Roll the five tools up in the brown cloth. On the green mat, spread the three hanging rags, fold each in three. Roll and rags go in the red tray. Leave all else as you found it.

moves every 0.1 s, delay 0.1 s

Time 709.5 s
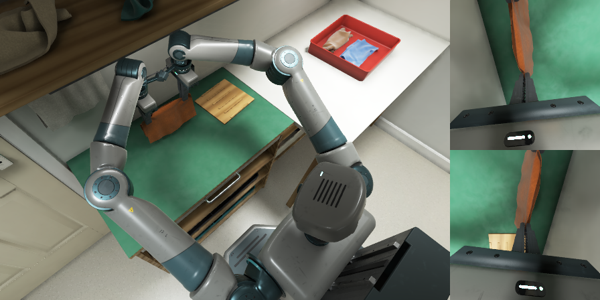C559 R461688433490599511433485572003e552637419 L429689403490599511567515427004e433644314

R505468500502500501500e499487492 L505468501
R504474500e498490492 L504473500
R503481500 L503481499
R502490500
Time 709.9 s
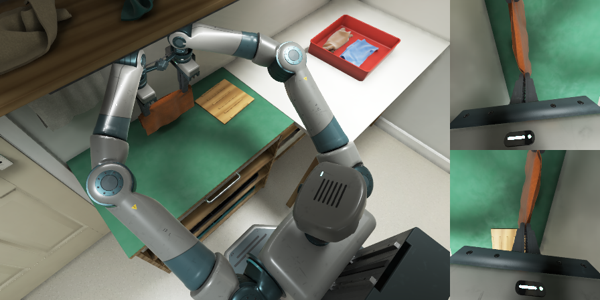C559 R462677434489599513433483572003e552631417 L430677404488599512567517428004e437638315

hold
hold
hold
hold
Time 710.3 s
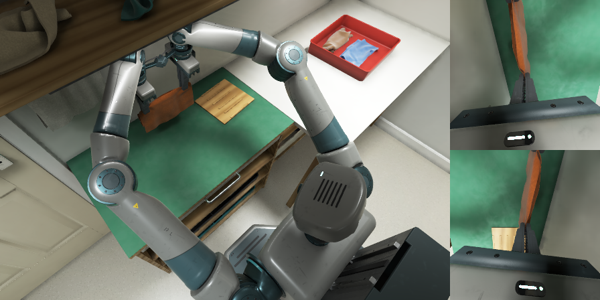C559 R462675434489599513433483572003e552630416 L430675404488599512567517428004e438637315

hold
R502499499
hold
hold
